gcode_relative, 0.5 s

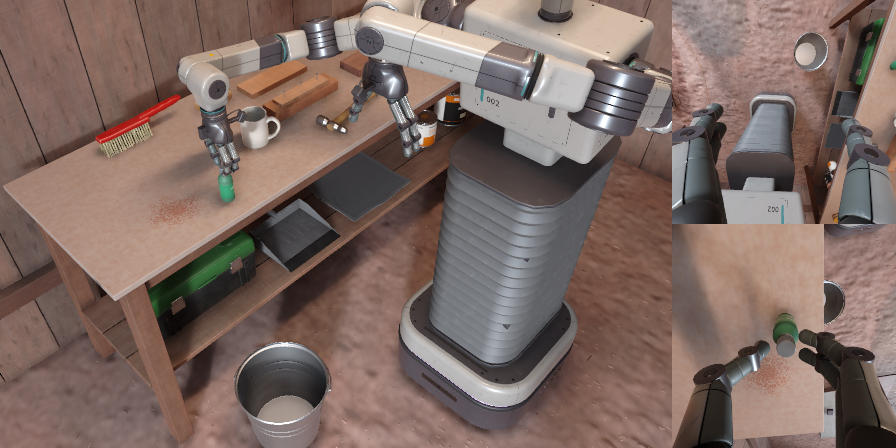R 557 -543 890, 0 0 -100, 9 100 0, 32, tips 0 -24 146, 12 24 147, -12 24 147. L 482 -90 1180, 0 0 -100, 0 -100 0, 126, tips 0 75 145, 12 -74 147, -12 -74 147. Camera 1249 545 1890, -51 -51 -69, -70 71 -1

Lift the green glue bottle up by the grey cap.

T1 G91 G1 X0.0 Y0.4 Z-2.4 A0.0 B0.0 C0.0 S13.5
T1 M100 (thumb) 0.0 7.7 0.0
T1 M100 (index) 0.0 -7.3 0.0
T1 M100 (middle) 0.0 -7.3 0.0
